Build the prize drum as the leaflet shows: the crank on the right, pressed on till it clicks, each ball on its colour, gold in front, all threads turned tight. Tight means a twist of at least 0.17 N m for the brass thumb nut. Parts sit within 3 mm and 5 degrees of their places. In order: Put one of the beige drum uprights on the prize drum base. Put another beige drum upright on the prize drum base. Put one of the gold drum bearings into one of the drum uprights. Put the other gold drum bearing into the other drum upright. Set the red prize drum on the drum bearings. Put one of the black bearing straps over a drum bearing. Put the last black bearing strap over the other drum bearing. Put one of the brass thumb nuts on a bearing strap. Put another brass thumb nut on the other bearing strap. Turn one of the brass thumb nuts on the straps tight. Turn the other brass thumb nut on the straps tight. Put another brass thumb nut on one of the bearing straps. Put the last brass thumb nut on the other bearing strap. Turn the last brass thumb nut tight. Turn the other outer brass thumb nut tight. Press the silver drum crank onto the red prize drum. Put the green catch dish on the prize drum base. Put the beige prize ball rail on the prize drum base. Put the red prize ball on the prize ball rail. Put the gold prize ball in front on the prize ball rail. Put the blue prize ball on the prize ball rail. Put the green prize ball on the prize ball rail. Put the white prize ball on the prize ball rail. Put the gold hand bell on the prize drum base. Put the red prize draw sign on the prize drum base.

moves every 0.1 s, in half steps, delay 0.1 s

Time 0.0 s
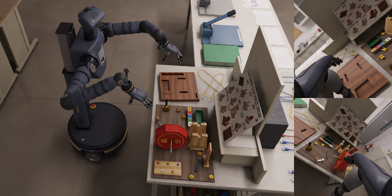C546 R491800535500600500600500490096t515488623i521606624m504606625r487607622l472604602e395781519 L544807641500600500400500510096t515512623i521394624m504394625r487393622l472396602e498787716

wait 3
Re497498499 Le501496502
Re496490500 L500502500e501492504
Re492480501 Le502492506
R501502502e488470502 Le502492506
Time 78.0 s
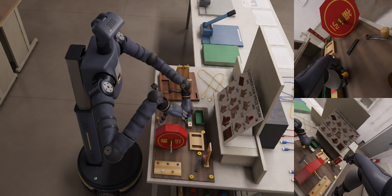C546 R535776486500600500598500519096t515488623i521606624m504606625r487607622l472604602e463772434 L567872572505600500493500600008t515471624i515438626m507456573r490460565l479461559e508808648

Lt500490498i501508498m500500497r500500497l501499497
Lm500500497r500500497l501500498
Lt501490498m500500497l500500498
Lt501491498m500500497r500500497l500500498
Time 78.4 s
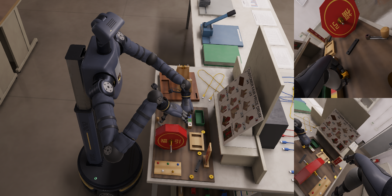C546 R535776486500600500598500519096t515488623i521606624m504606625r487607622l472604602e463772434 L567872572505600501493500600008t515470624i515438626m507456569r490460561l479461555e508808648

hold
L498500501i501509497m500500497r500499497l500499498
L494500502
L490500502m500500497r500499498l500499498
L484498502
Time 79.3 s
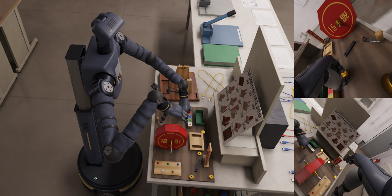C546 R535776486500600500598500519096t515488623i521606624m504606625r487607622l472604602e463772434 L562872573506600500493500600008t515470624i515438625m507456563r490459557l478459551e506809651

Lr500499499
hold
L498500501
hold
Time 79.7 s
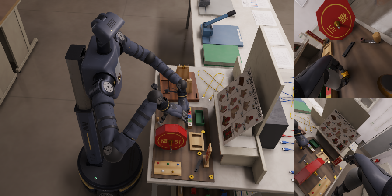C546 R535776486500600500598500519096t515488623i521606624m504606625r487607622l472604602e463772434 L561872573505600500493500600008t515470624i515438625m507455562r490457556l478458551e505809652

hold
Lt501496499i501504499
Lt500501500i500501500
Lt500502500i500499500
Lt500503500i500497500
Lt500503500i500496500
Lt500507500i500492500m500500502r500501502l500501501
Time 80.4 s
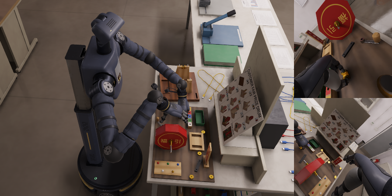C546 R535776486500600500598500519096t515488623i521606624m504606625r487607622l472604602e463772434 L560872573505600500493500600011t515472625i515437626m507455562r490457556l478458551e505809652

Lt500509500i500490500m500502507r500503503l501502505
Lm499501508r500502506l500501504
Lm499501507r500501504l501502504
Lm499500505l500501504
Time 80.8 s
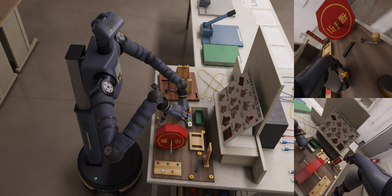C546 R535776486500600500598500519096t515488623i521606624m504606625r487607622l472604602e463772434 L560872573505600500493500600024t515480625i515426626m507457568r490460559l478460554e505809652

Lm500500504r500500502l501501504
Lr500500502
Lr500500502
Lr500500502l500500501
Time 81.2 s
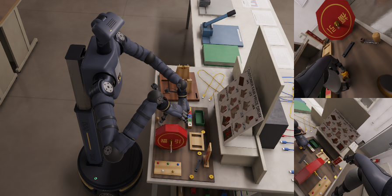C546 R535776486500600500598500519096t515488623i521606624m504606625r487607622l472604602e463772434 L560872573505600500493500600026t515482625i515425626m506457574r490460563l479461559e505809652

Lr500500502
Lr500500502
hold
L500496500t500496499i500504499
L500488500t501488498i501512498m500500498r500500498l501499498
L500472500t500494499i500505499m500499500r500499500l501500500
